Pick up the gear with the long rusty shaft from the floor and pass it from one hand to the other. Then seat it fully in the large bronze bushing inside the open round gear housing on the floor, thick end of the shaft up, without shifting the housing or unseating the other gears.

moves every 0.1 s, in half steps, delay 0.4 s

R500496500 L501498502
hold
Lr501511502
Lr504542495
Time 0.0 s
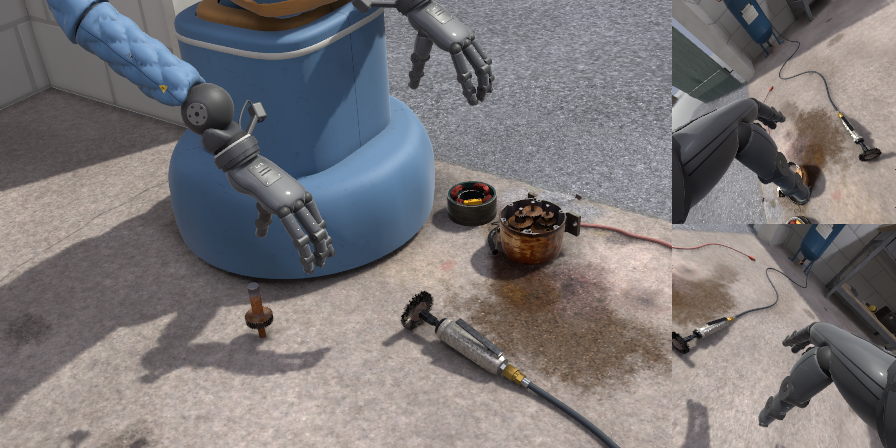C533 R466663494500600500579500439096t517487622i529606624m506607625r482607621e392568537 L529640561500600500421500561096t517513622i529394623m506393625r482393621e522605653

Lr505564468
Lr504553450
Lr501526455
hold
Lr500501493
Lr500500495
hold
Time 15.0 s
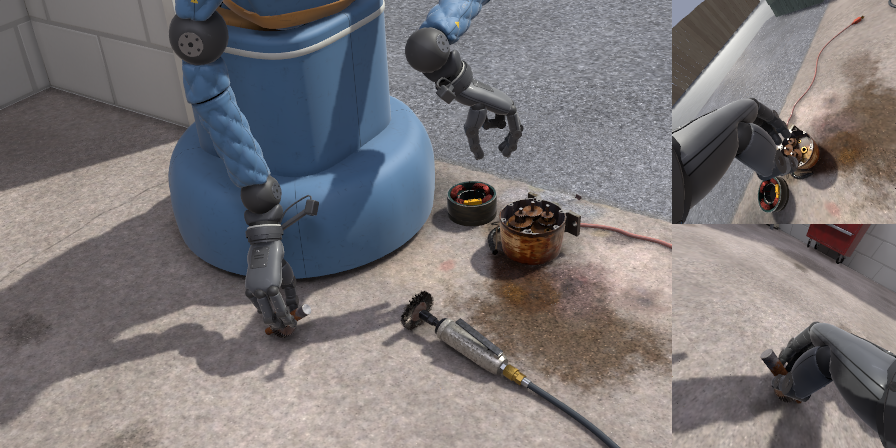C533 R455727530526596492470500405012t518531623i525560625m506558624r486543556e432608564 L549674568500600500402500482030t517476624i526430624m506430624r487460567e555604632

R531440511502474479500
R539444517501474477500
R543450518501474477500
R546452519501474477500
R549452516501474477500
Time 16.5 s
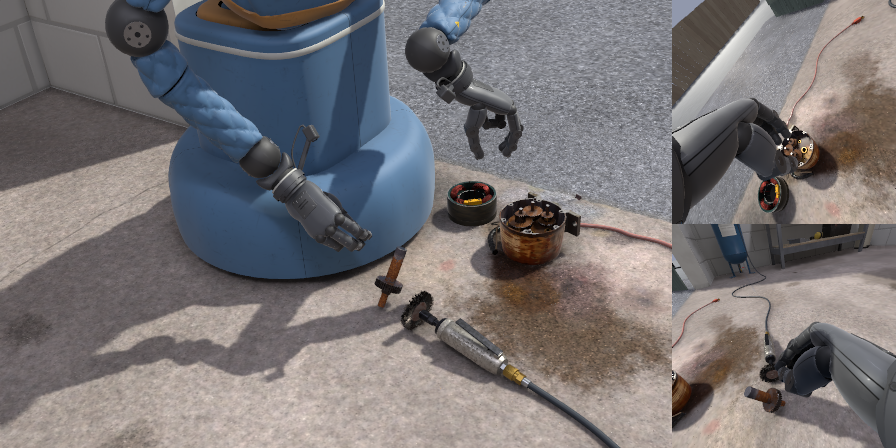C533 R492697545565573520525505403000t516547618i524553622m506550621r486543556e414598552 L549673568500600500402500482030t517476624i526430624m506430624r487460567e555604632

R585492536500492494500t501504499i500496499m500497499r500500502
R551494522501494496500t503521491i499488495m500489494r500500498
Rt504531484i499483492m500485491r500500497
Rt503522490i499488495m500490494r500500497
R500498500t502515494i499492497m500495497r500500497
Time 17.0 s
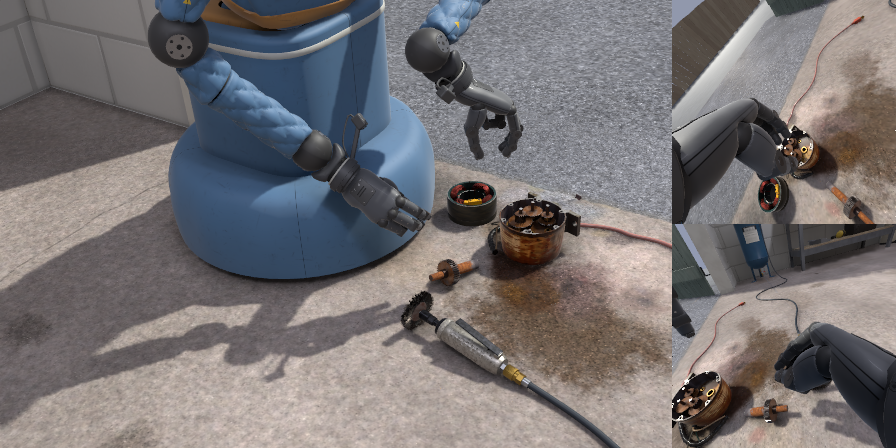C533 R518696555568568527534503406000t517540623i524554625m506551625r487540566e428606557 L549674568500600500402500482030t517476624i526430624m506430624r487460567e555604632

R501500502496494501500t501502499i500502501m500506502r500500499
R500500500493486504500t499472504i502527504m500533506r500500502
R499502498490478507500t497448501i504544501m500551503r500500504
R502504499488472510500t500448499i505547497m500551499
R503506501487470511500t501463495i503532494r500500502
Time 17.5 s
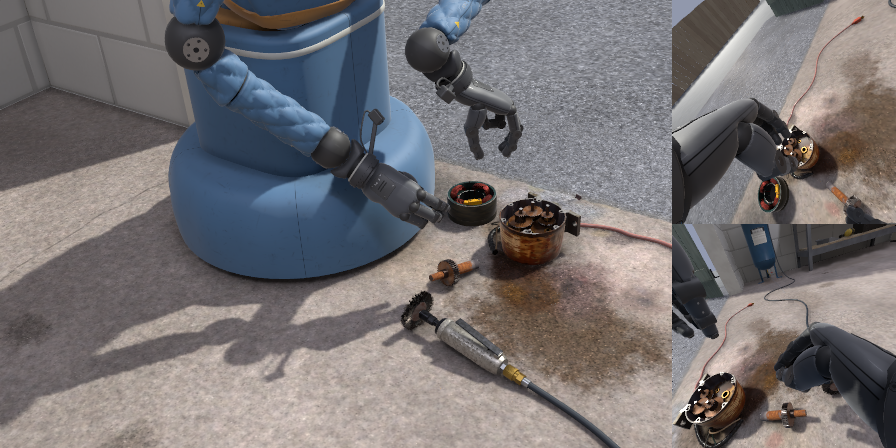C533 R525695558569566529537503407000t517544622i524553625m506548623r487540563e432608558 L549674568500600500402500482030t517476624i526430624m506430624r487460567e555604632

R502506499484470509500
R502506499486468509500i501505499
R503506501487468511500t500498500
R503506501485470511500
R501506504487470511500
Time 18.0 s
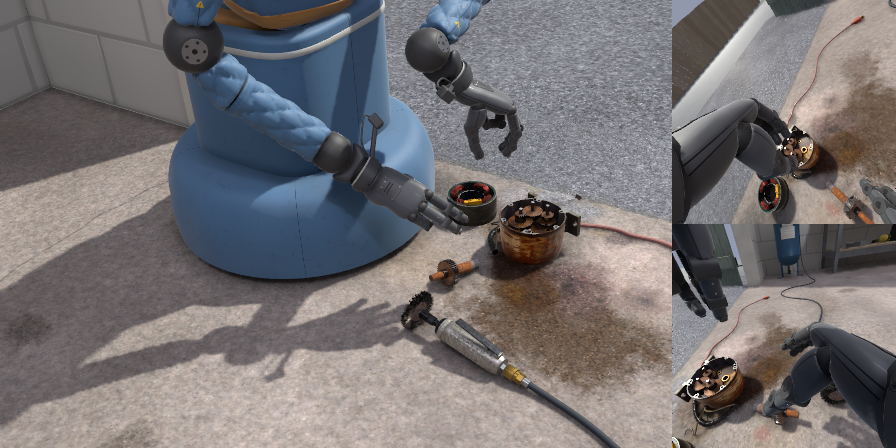C533 R524698558555575536558497418096t516490622i529604624m506605625r487540566e432607552 L549674568500600500402500482030t517476624i526430624m506430624r487460567e555604632

R501506502487470511500i500501500
R503506501487470511500
R501506504485470511500
R501508502485468511500t500501500
R501508502487468511500
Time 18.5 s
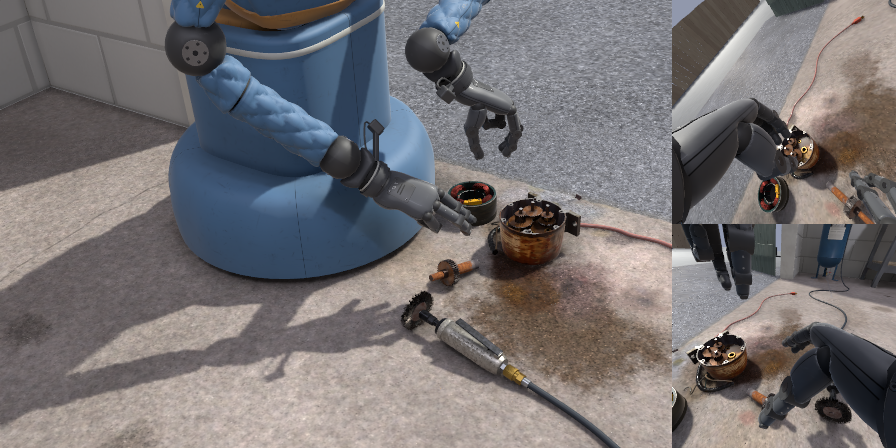C533 R524700558536585539580494440096t517486622i529605624m506607625r487540566e433608553 L549674568500600500402500482030t517476624i526430624m506430624r487460567e555604632

R503506501487470511500
R501506504485470511500
R503506503484470509500
R503506501486470509500
R499508504487470511500
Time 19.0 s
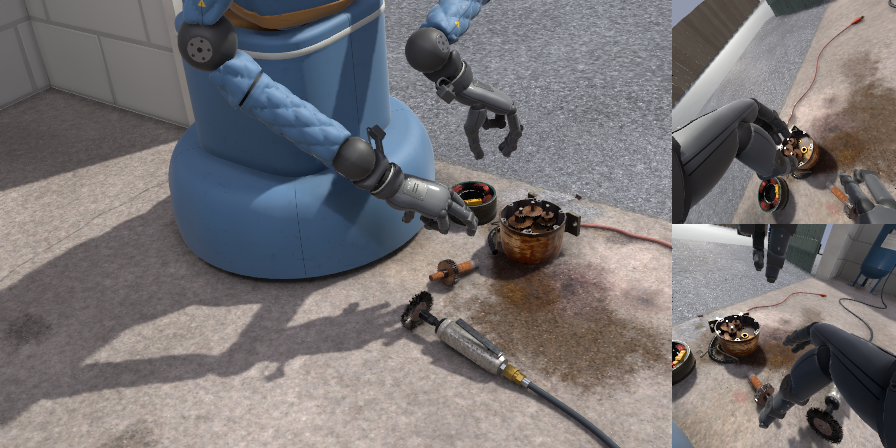C533 R524703559515592535594497467096t517487621i529606623m506607625r487540566e438609559 L549674568500600500402500482030t517476624i526430624m506430624r487460567e555604632

R501508504487470511500
R502506506487470511500
R501506504485470511500
R501506504485468511500
R501506504487468511500
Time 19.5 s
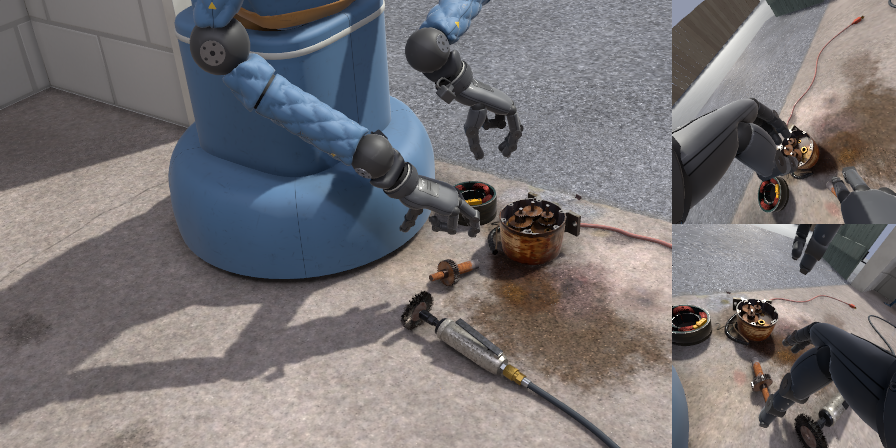C533 R524706559497597524600504495096t517487622i529606623m506607625r487540566e443610556 L549674568500600500402500482030t517476624i526430624m506430624r487460567e555604632

R499508504487470511500
R499508504487470511500
R501508504487470511500
R502508506486470509500
R500508506486470509500
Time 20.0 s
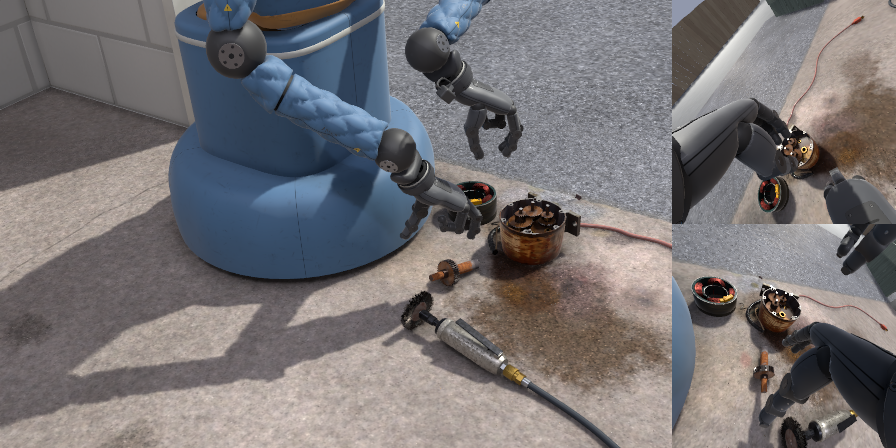C533 R524709560484598509597514521096t517487622i529606623m506607625r487540566e449611553 L549674568500600500402500482030t517476624i526430624m506430624r487460567e555604632

R499506504488472508500
R499504504490478507500
R499502504494486506500
R501500502495492504500
R500498500
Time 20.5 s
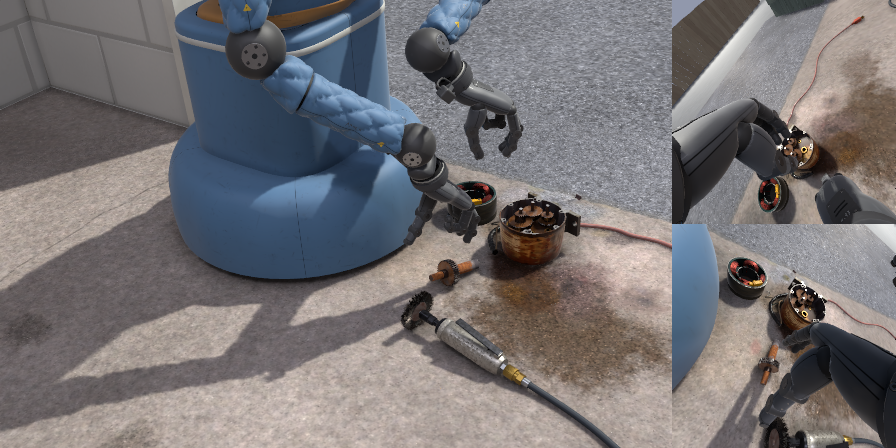C533 R523712560474596488584529547096t517487622i529606623m506607625r487540566e458611551 L549674568500600500402500482030t517476624i526430624m506430624r487460567e555604632

R498498501500498500500
hold
hold
R500496500
hold
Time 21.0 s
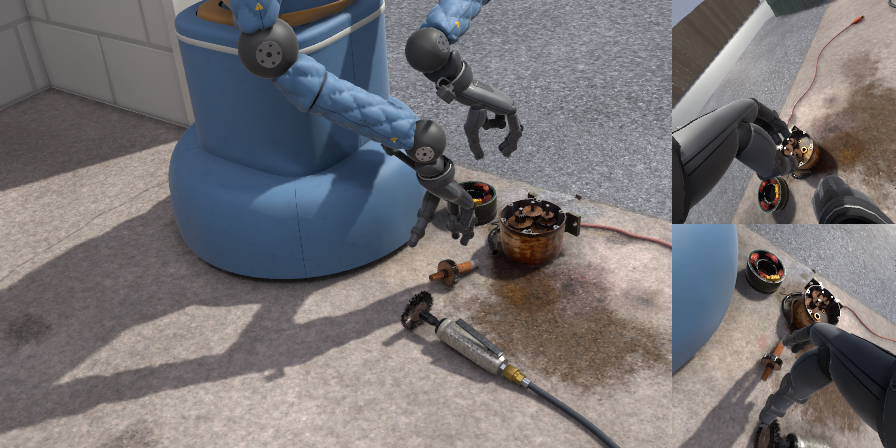C533 R523713560472594480577534553096t517487622i529606623m506607625r487540566e460611552 L549674568500600500402500482030t517476624i526430624m506430624r487460567e555604632

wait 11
R500516500
R501536497
R504544499
R502542499
R500530500
R498516501
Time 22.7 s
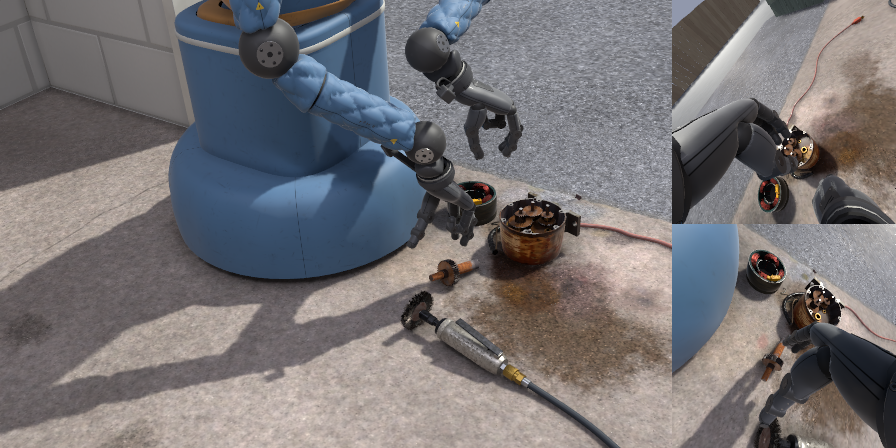C533 R523716560472594481577534554096t517487622i529606623m506607625r487540566e464611552 L549674568500600500402500482030t517476624i526430624m506430624r487460567e555604632

R493504498
R487498492500502500500
R474496491500510500500
R466496492500522500500
R463496495500528500500
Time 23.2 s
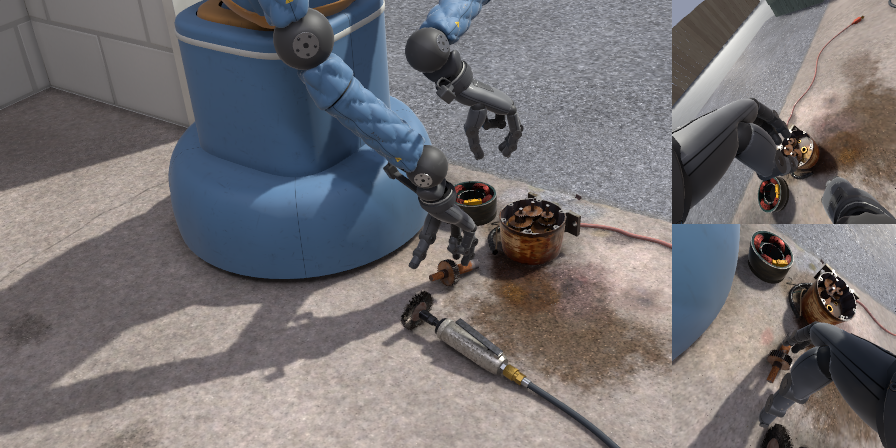C533 R524725560472594481577534554096t517487622i529606623m506607625r487540566e475610554 L549674568500600500402500482030t517476624i526430624m506430624r487460567e555604632

R460498494498528501500
R458498492498518501500
R457498489m500496500
R460498486
R464498484501500502500i500498500
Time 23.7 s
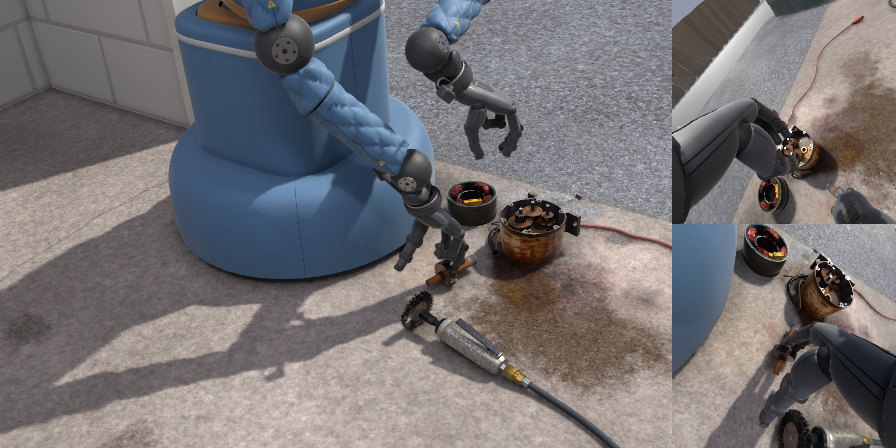C533 R517725558470594485584534543096t517487622i529607623m506609624r487540566e465611553 L549673568500600500402500482030t517476624i526430624m506430624r487460567e555604632

R464498486i500498501m500498501
R462498485m500498501
R462498485
R462498485
R464498486
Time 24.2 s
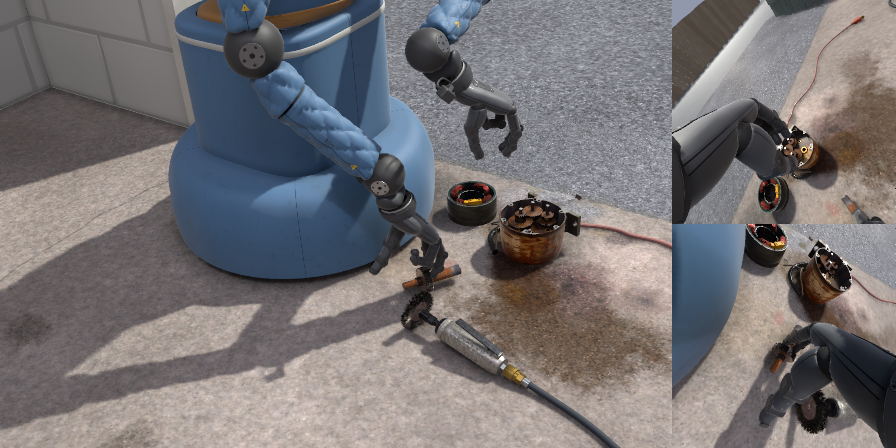C533 R506725555468594487587534535096t517487622i529607623m506607624r487540566e454611553 L549674568500600500402500482030t517476624i526430624m506430624r487460567e555604632

R462498485
R462498485
R464498484
R462496485i500498500
R462496485
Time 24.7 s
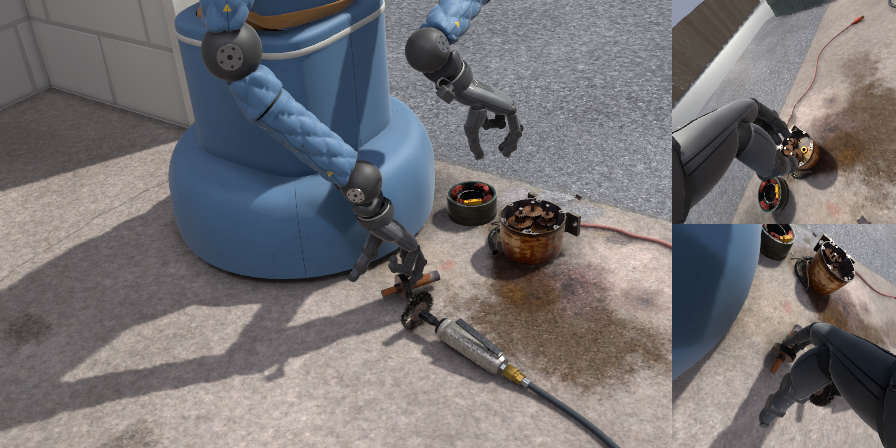C533 R496725551468594487587534536096t517487622i529606623m506607625r487540566e446610549 L549674568500600500402500482030t517476624i526430624m506430624r487460567e555604632

R464498484m500499500
R464498486
R462498485i500504499
R464498484
R464496484i501505498
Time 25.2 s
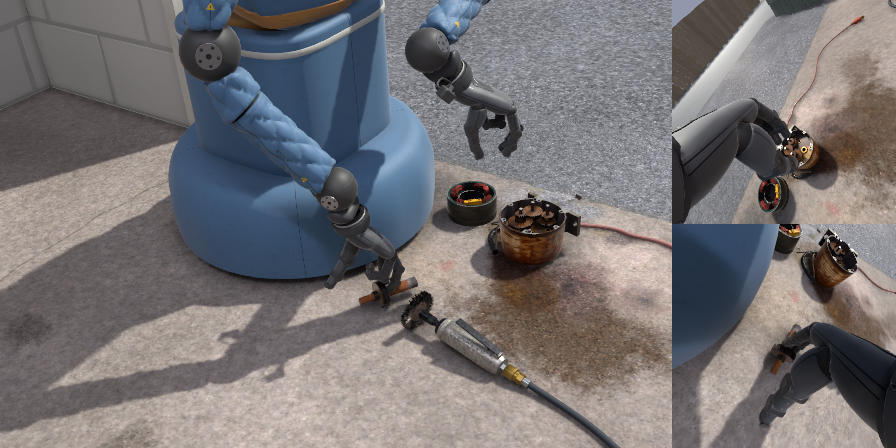C533 R486725547468594487587534536096t517487622i529603624m506606625r487540566e439608546 L549674568500600500402500482030t517476624i526430624m506430624r487460567e555604632

R462496485i500504498
R460498487
R462500487
R464498484
R464496484m500499501
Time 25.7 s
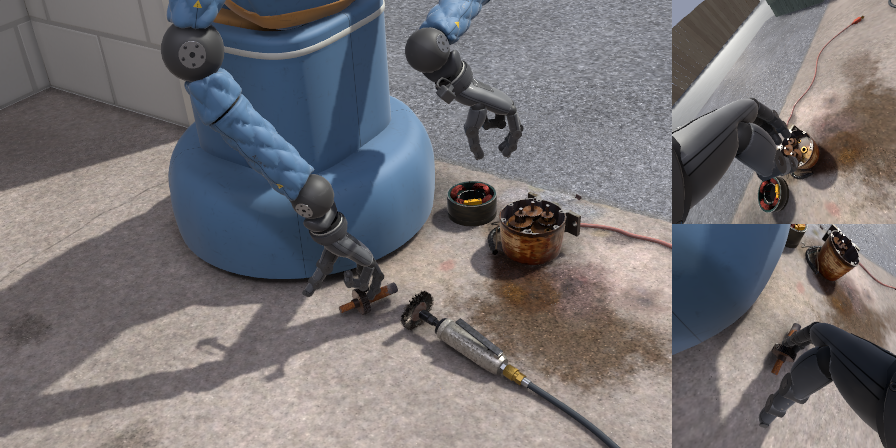C533 R475725542468594487587534535096t517487622i529605624m506607624r487540566e432605541 L549674568500600500402500482030t517476624i526430624m506430624r487460567e555604632

R472498490
R486496496
R500482500i500504499m500499500
R508466504
R505448503i500502499
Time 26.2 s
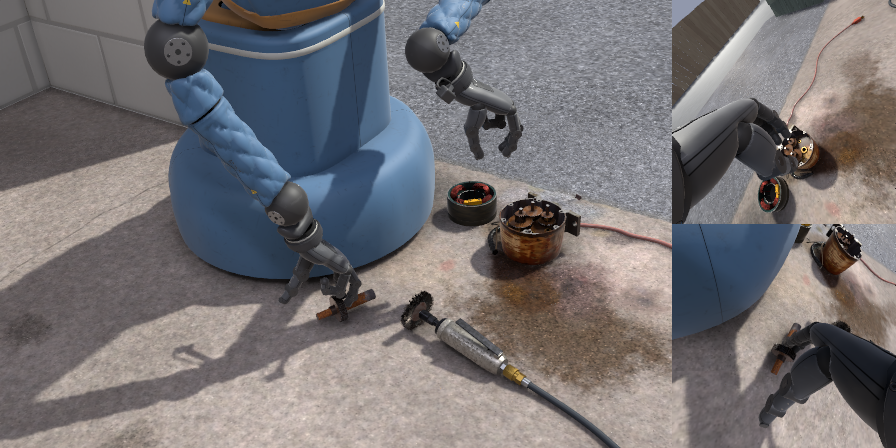C533 R465725538468594487587534536096t517487622i529605624m506607625r487540566e428602537 L549674568500600500402500482030t517476624i526430624m506430624r487460567e555604632

R497436499
R495442497i500499501m500501500
R496454499
R497468499
R497480499
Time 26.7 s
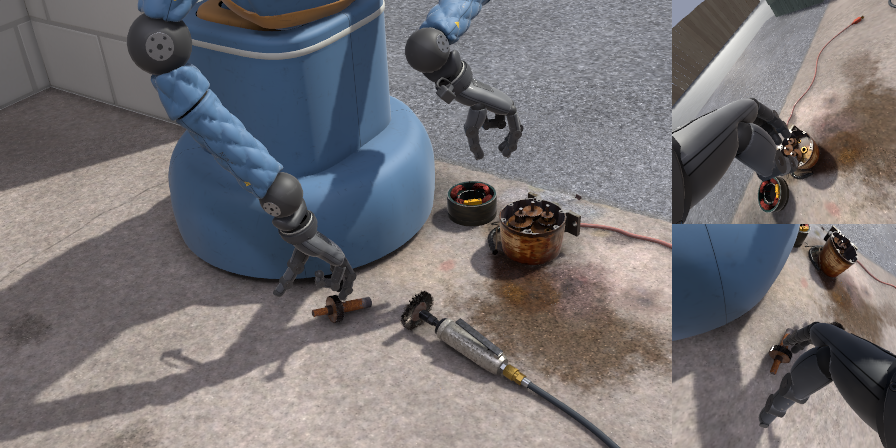C533 R465719539468594487587534536096t517487622i529608623m506606625r487540566e422600538 L549674568500600500402500482030t517476624i526430624m506430624r487460567e555604632

R498490501
hold
R501496502
hold
hold
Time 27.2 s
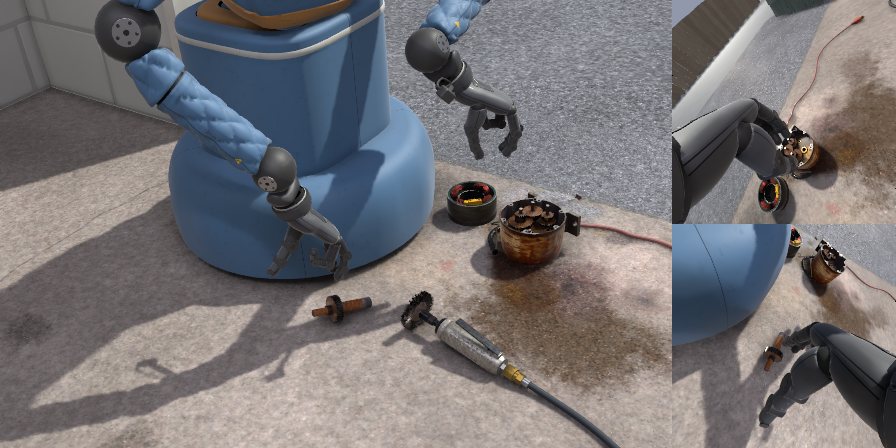C533 R464708538468594487587534536096t517487622i529605624m506607625r487540566e413594536 L549674568500600500402500482030t517476624i526430624m506430624r487460567e555604632

hold
R509496476497506499500t500509502i499494501m500494500
R520494452497514499500t500514502i499489501m500489500
R531494433496522501500t500514502i499490501m500489500
R536496428496528501500i499492499m500489500
R533498439496532501500i499493499m500489500
R530502455494534502500i499492499m500489500
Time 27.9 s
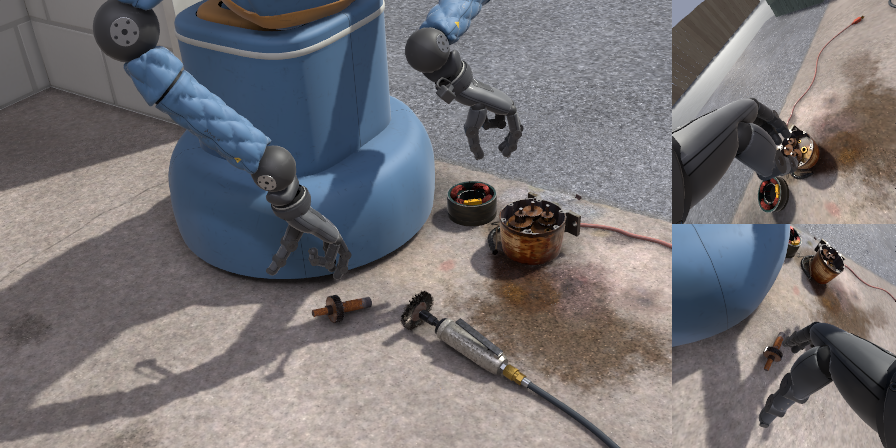C533 R465708536468594487588534534096t517488622i529603624m506606625r487540566e413594536 L549674568500600500402500482030t517476624i526430624m506430624r487460567e555604632

R527504473494534500500t500501498i499490500m500488500
R522504484494534500500t500507499i499489500m500488500
R517506495494534502500t500509500i499488500m500488500
R515508501494534502500t500510500i499490500m500494500
R513508508494534500500t500511500m500494500
